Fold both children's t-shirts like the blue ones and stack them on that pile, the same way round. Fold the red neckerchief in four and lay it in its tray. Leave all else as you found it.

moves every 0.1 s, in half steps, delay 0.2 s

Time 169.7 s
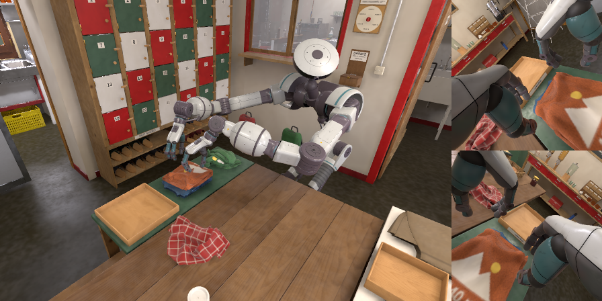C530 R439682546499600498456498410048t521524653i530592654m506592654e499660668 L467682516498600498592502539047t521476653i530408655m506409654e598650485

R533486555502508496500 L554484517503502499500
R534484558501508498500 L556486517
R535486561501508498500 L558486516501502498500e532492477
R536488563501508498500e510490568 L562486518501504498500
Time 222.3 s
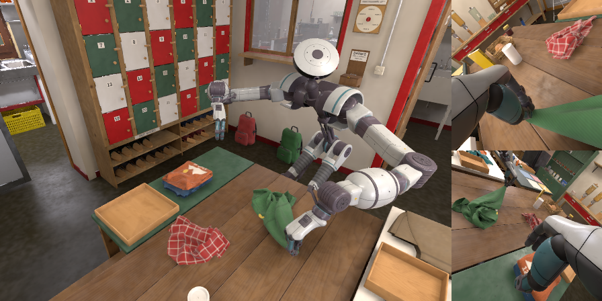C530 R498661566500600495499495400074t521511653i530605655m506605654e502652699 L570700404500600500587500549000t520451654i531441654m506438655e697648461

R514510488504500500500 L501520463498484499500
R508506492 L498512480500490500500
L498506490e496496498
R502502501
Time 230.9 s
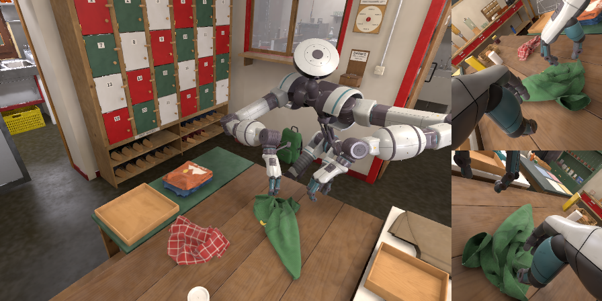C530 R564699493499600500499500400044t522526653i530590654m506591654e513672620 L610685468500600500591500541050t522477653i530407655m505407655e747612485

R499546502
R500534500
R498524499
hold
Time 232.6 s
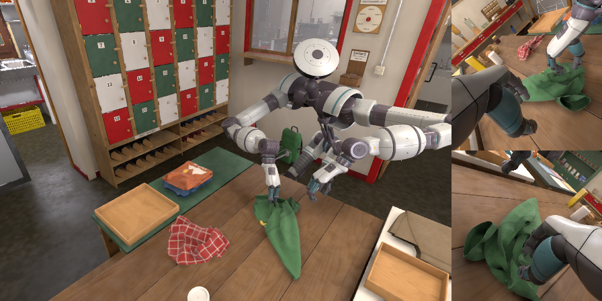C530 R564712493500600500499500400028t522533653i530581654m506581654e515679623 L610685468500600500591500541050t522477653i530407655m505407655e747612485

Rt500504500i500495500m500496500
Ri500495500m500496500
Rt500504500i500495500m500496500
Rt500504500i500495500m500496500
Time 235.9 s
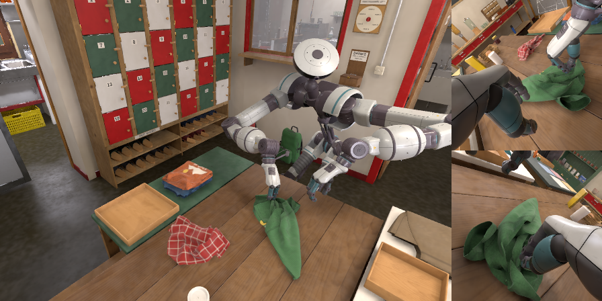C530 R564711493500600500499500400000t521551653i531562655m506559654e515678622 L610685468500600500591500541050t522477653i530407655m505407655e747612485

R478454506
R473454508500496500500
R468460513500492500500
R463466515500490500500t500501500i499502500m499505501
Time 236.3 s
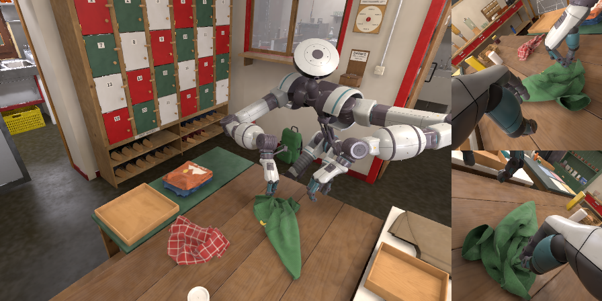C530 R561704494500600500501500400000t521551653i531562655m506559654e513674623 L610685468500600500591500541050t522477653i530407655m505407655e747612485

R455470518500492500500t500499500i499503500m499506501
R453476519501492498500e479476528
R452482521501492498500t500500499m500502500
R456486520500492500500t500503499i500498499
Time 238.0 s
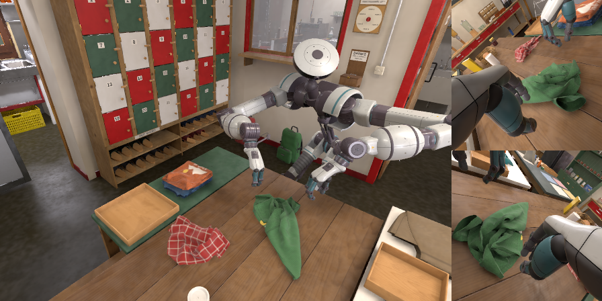C530 R543693500500600500511500401021t520537654i531579656m505578655e506666632 L608686472500600500593500538045t522474653i529409655m505409655e746613484

R508512460500516500500 L468526569500522500500
R510514461499516502500t500499500 L469530567500524500500
R509516465499516502500 L471532562502524501500
R509520469499514502500 L474532554502522501500
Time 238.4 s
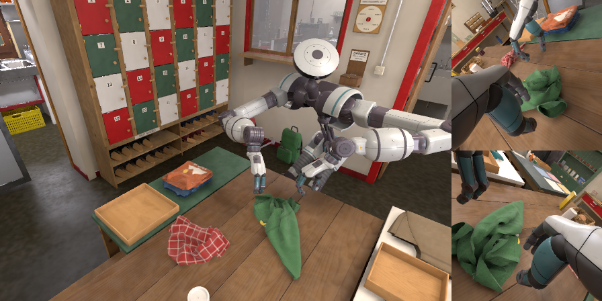C530 R545695492501600500501500400052t521521653i530594655m505594654e509667625 L601691485500600500597500524042t522473653i529411655m505411655e740618479

R507522475499514502500 L479534548500522500500
R505524478499516502500 L483536540500524500500
R505524483499516502500e511506485 L485536530499524502500
R506526487500516500500 L489536521501522503500
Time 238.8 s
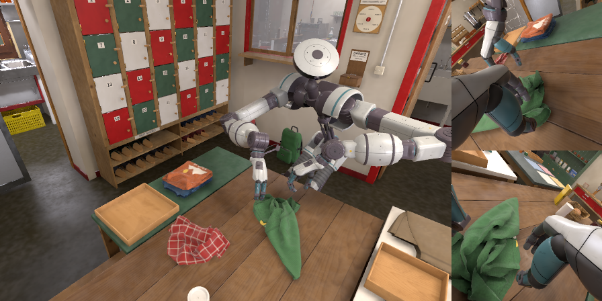C530 R547699486500600500491500400053t521521653i530595655m505594654e512669619 L597697495500600500600500509042t522473653i529411655m505411655e733624474

R501526492500514500500 L494538513502520501500
R501532498 L497542507
R500538500499502502500 L499544502500506500500
R500544500 L500546500500502500500
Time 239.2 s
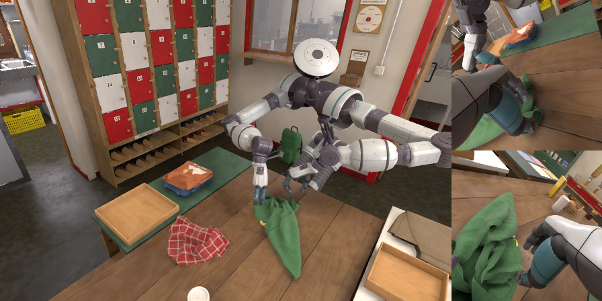C530 R548704483500600501480501402053t521521653i530595655m505594654e515671616 L594705500500600500600500493042t522473653i529411655m505411655e729629472

R500548500 L502546501
R500548500e506520507 L500544500
R500540500e504514506 L500538500
R499528502 L500526500
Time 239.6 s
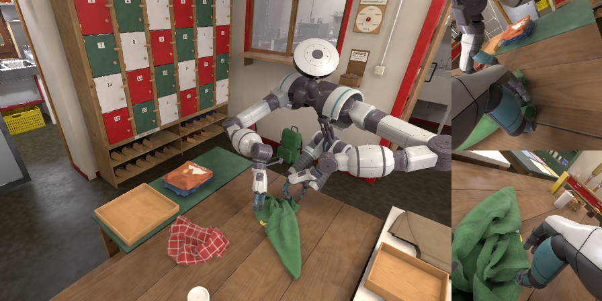C530 R547714483500600500479500402053t521521653i530595655m505594654e517676617 L594716501500600500600500490042t522473653i529411655m505411655e727632471

R499516502 L500514500
R500506500
hold
R500500500
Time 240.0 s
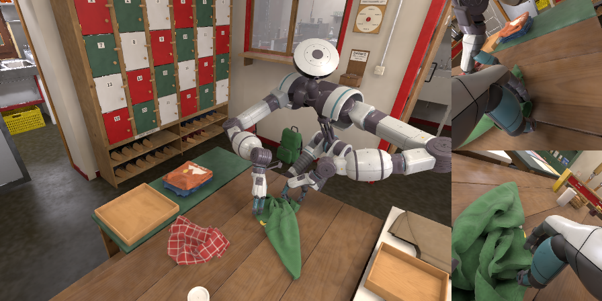C530 R547720483500600500479500402053t521521653i530595655m505594654e517678618 L594721500500600500600500490042t522473653i529411655m505411655e726634470

hold
Rt500503500i500498500m500499500 Lt500499500i500501500m500501500
Rt500506500i500495500m500496500 Lt500495500i500505500m500505500
Rt500506500i500494500m500495500
Rt500505500i500494500m500495500 Lt499495500i500505500m500505500
Rt500505500i500494500m500495500 Lt499495500i500506500m500505500
Rt500504500i500494500m500495500 Lt500495500i500506500m500505500
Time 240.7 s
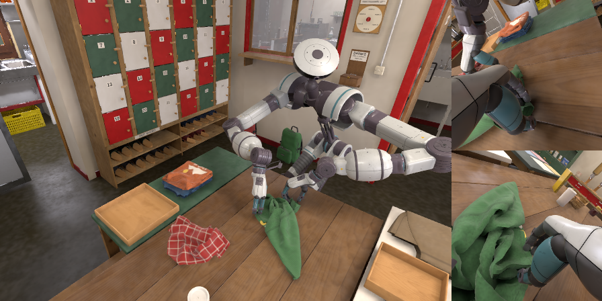C530 R547720483500600500479500402043t521527653i530590655m505590654e517679618 L594721501500600500600500490034t522469653i529415655m506415655e726634470

Rt500505500i500494500m500495500 Lt500495500i500506500m500505500
Rt500505500i500494500m500495500 Lt500495500i500506500m500505500
Rt500505500i500494500m500495501 Lt500495500i500506500m500505500
Rt500505499i500493499m500495500 Lt500495500i500506500m500505500
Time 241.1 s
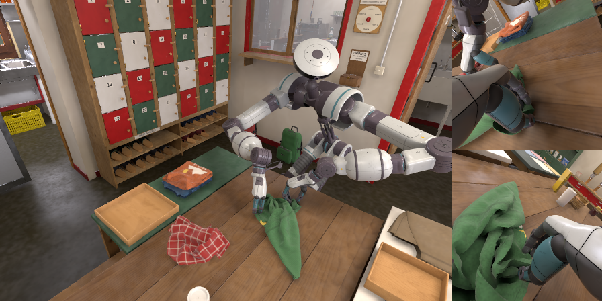C530 R547720483500600500479500402032t521531654i530583655m506584654e517679618 L594721501500600500600500490022t522463654i529422655m506421655e726634470

Rt500505500i500493500m500495500 Lt500495500i500506500m500506500
Rt500505500i500494500m500494500 Lt500495500i500506500m500506500
Ri500495500m500495500 Lt500495500i500507500m500506500
Rt500505500i500493500m500495500 Lt500495500i500507500m500506500
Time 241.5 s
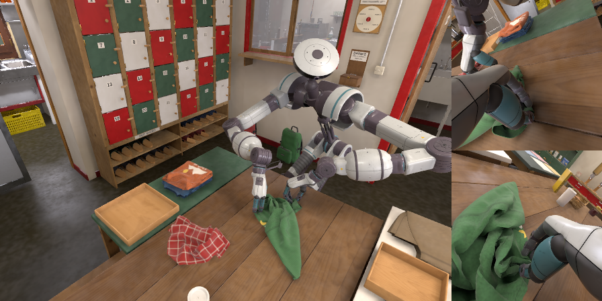C530 R547720483500600500479500402020t521537653i530576655m506579655e517679618 L594721501500600500600500490011t522458654i529428655m506427655e726634470

Rt500505500i500494500m500494500 Lt500495500i500507499m500506500
Rt500505500i500494500m500494500 Lt500494500i500506499m500506500
Rt500505500i500493499m500494500 Lt500493499m500506499
Rt500506500i500493499m500494500 Lt500495499m500501500
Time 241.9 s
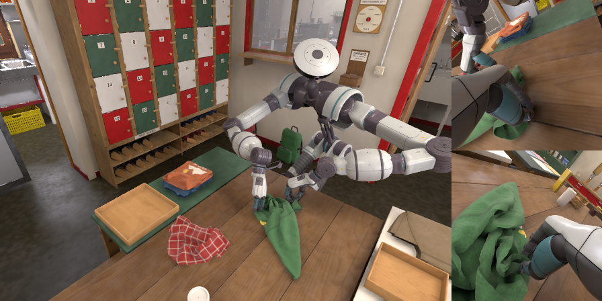C530 R547720483500600500479500402007t521543654i530568655m506572655e517679618 L594721501500600500600500490000t521454654i530435656m506435655e726634470

Rt500506500m500494500 Lt501489497i500508498m501503499
Rt500507500m500494500 Lt501482494i500512496m501504498
Rt500505498m500498499 Lt502477492i499516494m501506497
Rt501513496i499491497m501496498
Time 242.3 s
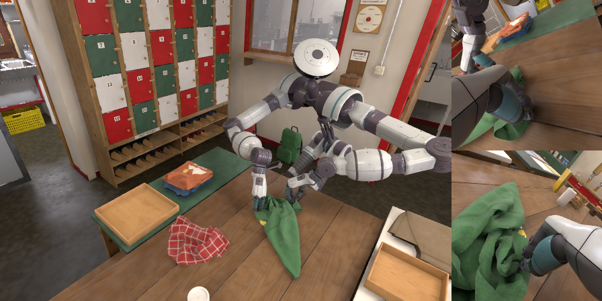C530 R547720483500600500479500402000t521545655i531564655m505565655e517679618 L594721501500600500600500490000t521452654i530435656m506438655e726634470

Rt502520493i498487495m501494497
Rt502524492i498485494m501493497
hold
hold
hold
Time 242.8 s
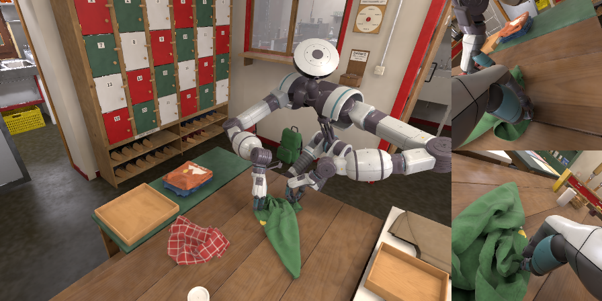C530 R547720483500600500479500402000t521547654i529563655m506562655e517679618 L594721501500600500600500490000t521452654i530437655m506439655e726634470

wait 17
R500496500 L502496501
R499490502 L504488500500498500500
R496478505 L507476499500494500500
R495470507500502500500 L511468496500490500500
R493462510 L514460493500490500500
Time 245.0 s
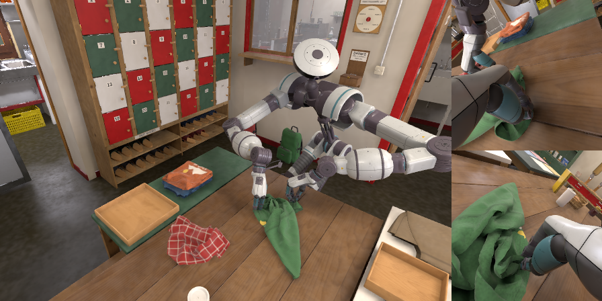C530 R547718483500600500479500402000t521547654i529563655m506562655e517678618 L595719501500600500600500491000t521452654i530437655m506439655e727633470

R494460513 L515456491500488500500
R492458514 L517456490500488500500
R490460513e485478509 L518460488500486500500
R489464515501502498500e484478511 L518462484500486500500e525478517
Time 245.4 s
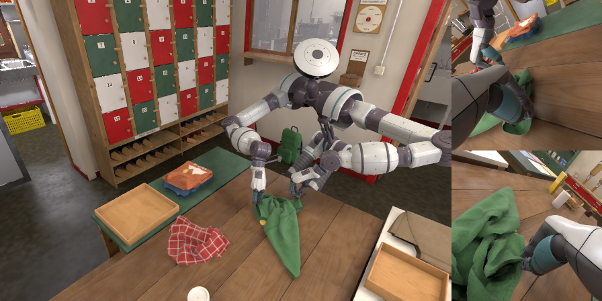C530 R546710486500600500478500402000t521547654i529563655m506562655e515675619 L598711499500600500600500500000t521452654i530437655m506439655e731628473

R490466518501504498500 L519464482500484500500
R491466520500506500500 L519464480500484500500
R491466522 L521466481499484497500
R489468526500504500500 L522466479499484497500
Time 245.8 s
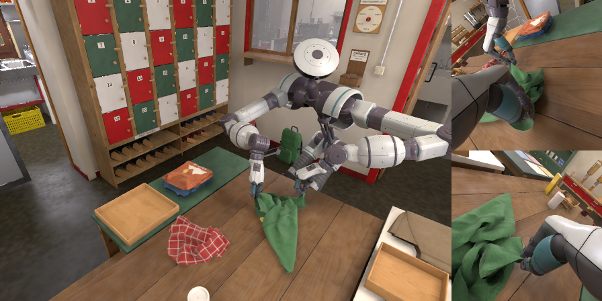C530 R544703489500600500476500403000t521547654i529563655m506562655e512672622 L602703496499600500599501511000t521452654i530437655m506439655e737622476

R488468528502506501500 L522468475500484500500
R489470530 L523468471500484500500
R489470530501504498500 L526470470500484500500
R488472532501506498500 L527472468500484500500
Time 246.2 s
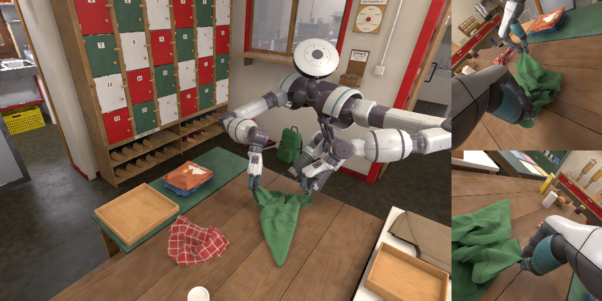C530 R541696495500600500472500404000t521547654i529564655m506562655e510669625 L606696491500600500598500522000t521452654i530437655m506439655e742616481

R488472534e484482526 L527472468498484499500
R489474536502504501500e484480528 L527472464498484499500
R487474540500506500500 L527474462500484500500
R489476541 L530476461500484500500
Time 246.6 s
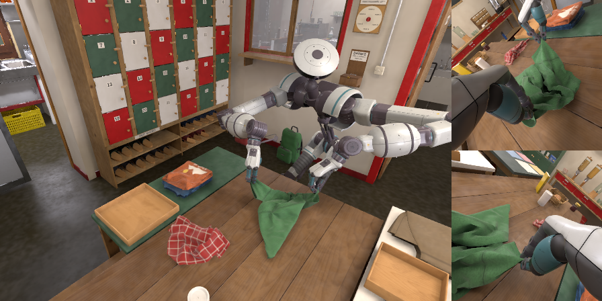C530 R539690502500600500470500405000t521547654i529564655m506562655e507667631 L612690484500600500594500533000t521452654i530437655m506439654e748610487

R486478542502504501500 L530478461501484498500
R487482540502504501500 L527482462499486497500
R488486534 L524486465500488500500e515492520
R492490525501502498500 L518492473500490500500
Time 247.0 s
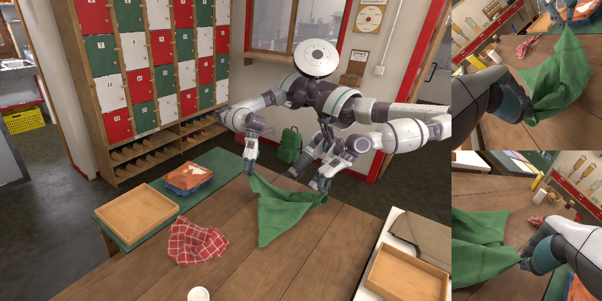C530 R536685510500600500466500406000t521547654i529564655m506562655e504664638 L618685476500600500590500544000t521452654i530437655m506439654e753604492

R496492515 L512494483
R499498508502502501500 L505498493498498499500
R499500502
hold
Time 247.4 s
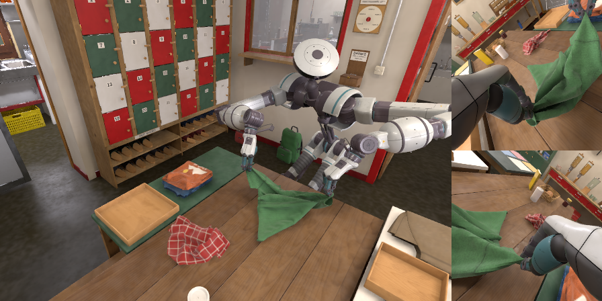C530 R535683515500600500465500406000t521547654i529564655m506562655e503664643 L622683471500600500587500549000t521452654i530437655m506439654e756603496

hold
hold
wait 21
R498492499498500499500 L501492494500498500500
R498482499498502499500 L499484487499498502500
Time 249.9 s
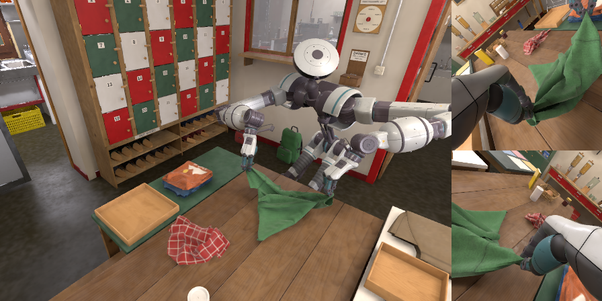C530 R535683515500600500464500407000t521547654i529564655m506562655e503663642 L622683471500600499587500549000t521452654i530437655m506439654e756603496

R494468498497504501500 L501470477498496504500
R493454495495504502500e493472495 L501458468498494504500
R489438495494506504500 L502444460498492506500
R487430494494508504500 L500436454496492505500
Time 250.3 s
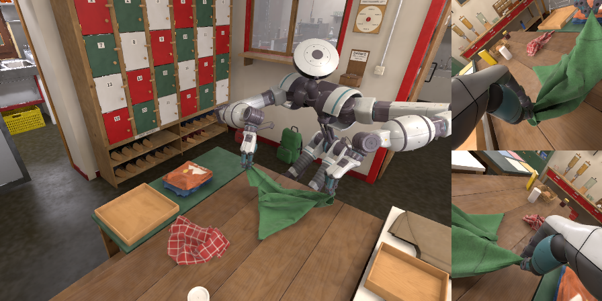C530 R534678515500600499463499407000t521547654i529564655m506562655e502662642 L622679467499600499586502551000t521452654i530437655m506439654e757602497

R488430493492508503500 L501434452496490505500e507502505
R488430493492506503500 L498434454495490507500e503504503
R487430494494506504500 L497432455495490507500e502506501
R487428494494508504500 L497432457495490507500
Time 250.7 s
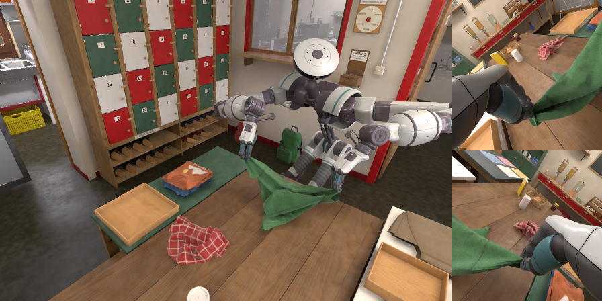C530 R532664513497600493458493409000t521547654i529563655m506562655e501655640 L622665458495600496582506556000t521452654i530437655m506439654e758601498

R485428494494508504500 L496432459495492507500
R486430492492508503500 L494432458496492505500
R488428493492506503500e498458490 L493430460495492507500
R488430493493506506500e497456492 L492430464495492507500e492512488
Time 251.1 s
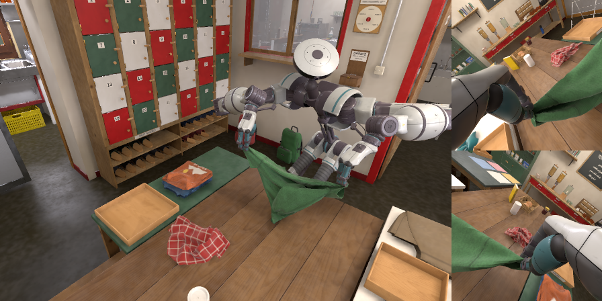C530 R529651512495599490454488412000t521547654i529563655m506562655e500648637 L621653450491599493579512561000t521452654i530437655m506439654e758602498

R487428494493506506500e498458490 L493428465492494508500e490514487
R488432493491506505500e500466489 L493430466492496508500
R486428492491506505500e500462489 L492428464492496508500
R486430492491506505500e500462489 L491428466492496508500
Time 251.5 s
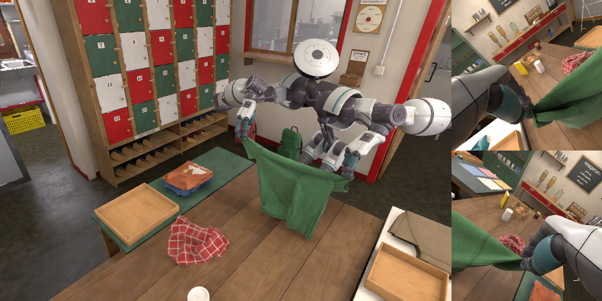C530 R526636510491598485451482415000t521547654i529563655m506562655e500639635 L619638442487598489575517564000t521452654i530437655m506439654e756604495

R488430493491506505500 L488428467492496508500
R489428491491504507500 L487426468492496508500
R489430491492504508500 L487428470493496506500
R488432493493506506500 L488428471493496506500
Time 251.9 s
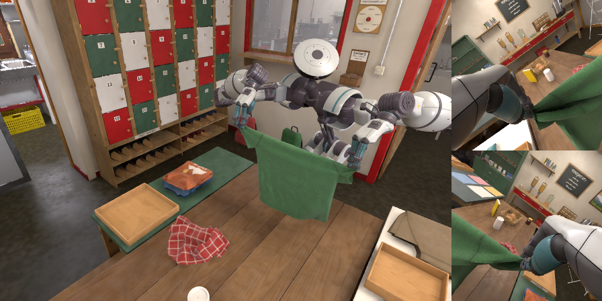C530 R523619508486597478448474419000t521547654i529563655m506562655e500631633 L617620433481597483571526565000t521452654i530437655m506439654e752607491

R488438493491506505500 L490434474493496506500
R490446493492504503500e504464495 L490442478493496506500
R493462495495502502500e503474497 L491458485496496505500e474522476
R496476498497502503500 L495474491497498503500
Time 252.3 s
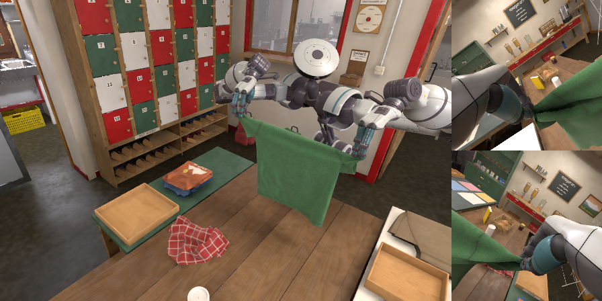C530 R520605506482595473446468422000t521547654i529563655m506562655e501624630 L614606427477595478568531566000t521452654i530437655m506439654e746611484

R498494499 L498490495
R498494499
hold
hold
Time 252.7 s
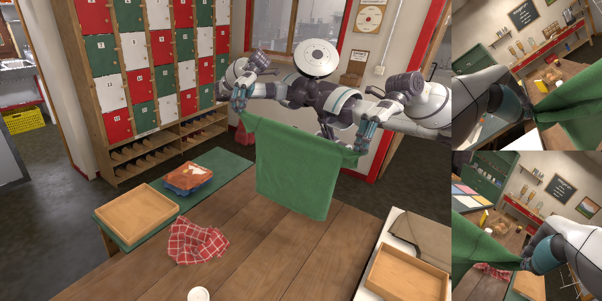C530 R520600505480594472446466423000t521547654i529563655m506562655e501620629 L613601425476594477567534566000t521452654i530437655m506439654e741614480

hold
hold
hold
hold
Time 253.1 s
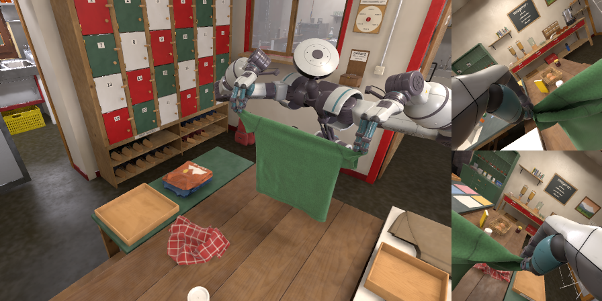C530 R520600505480594472446466423000t521547654i529563655m506562655e501620629 L613601425476594476567534566000t521452654i530437655m506439654e741614480

hold
hold
hold
hold
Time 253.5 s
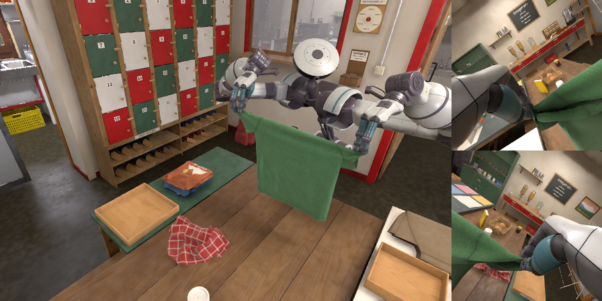C530 R520600505480594472446466423000t521547654i529563655m506562655e501620629 L613601425476594476567534566000t521452654i530437655m506439654e741614480

hold
hold
hold
hold
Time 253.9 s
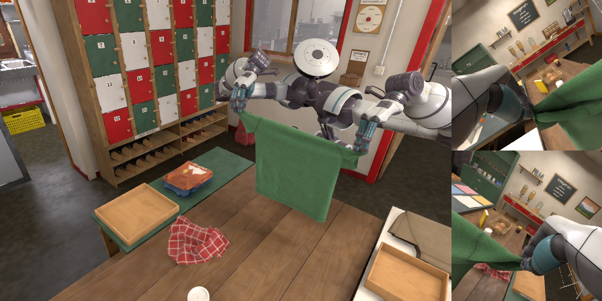C530 R520600505480594472446466423000t521547654i529563655m506562655e501620629 L613601425476594476567534566000t521452654i530437655m506439654e741614480

hold
hold
hold
hold
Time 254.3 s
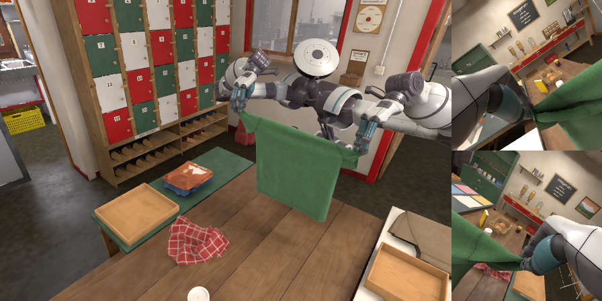C530 R520600505480594472446466423000t521547654i529563655m506562655e501620629 L613601425476594476567534566000t521452654i530437655m506439654e741614480

hold
hold
hold
hold
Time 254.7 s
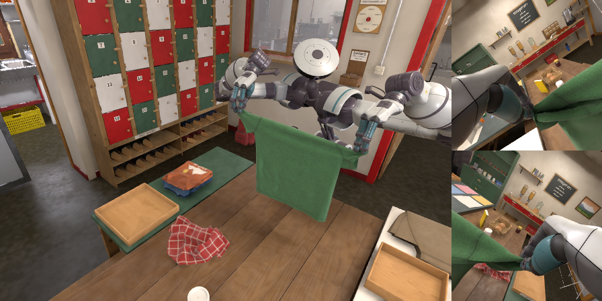C530 R520600505480594472446466423000t521547654i529563655m506562655e501620629 L613601425476594476567534566000t521452654i530437655m506439654e741614480

hold
R501500494 L503500493
R501500483 L505500483500498500500
R501500463500498500500 L508502466
R501502448502496501500 L510506452500498500500
R498504434503496499500 L511508439501496498500
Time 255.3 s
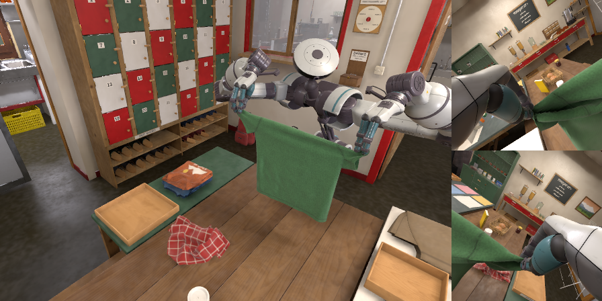C530 R520600504480594472446466423000t521547654i529563655m506562655e502620628 L614601424476594476567534566000t521452654i530437655m506439654e741614480

R497506427501496498500 L511510433501494498500
R495508426500494500500 L507512433
R493508430499494502500e520494459 L504516436500496500500
R492508433500496500500e520492463 L500516439500494500500
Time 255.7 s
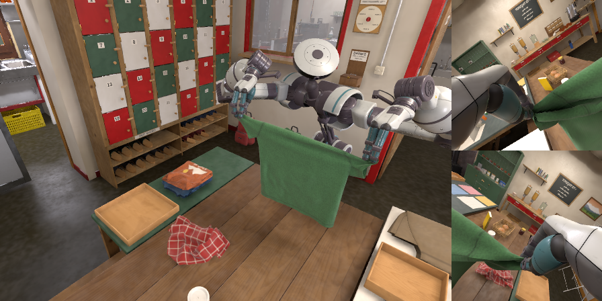C530 R520601491482595473448468421000t521547654i529563655m506562655e505619618 L616602412477595477565533568000t521452654i530437655m506439654e739616478

R489510434500496500500 L497516442501494498500e465530476
R486512435498494499500 L492518447
R484516436498494499500 L488524447499496497500
R482514440500494500500 L484520447499496497500
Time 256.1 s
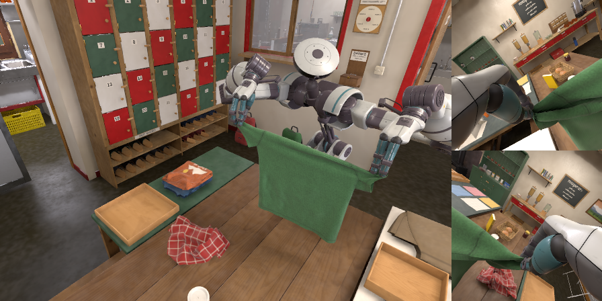C530 R519603478483595473450469419000t521547654i529563655m506562655e510617609 L616605401478595477563532570000t521452654i530437655m506439654e733620474

R481516444 L476524450501498498500
R478516445499496502500 L468528447501500498500
R475518446500496500500 L465534446502500496500
R470524443e523488471 L462538447502498496500
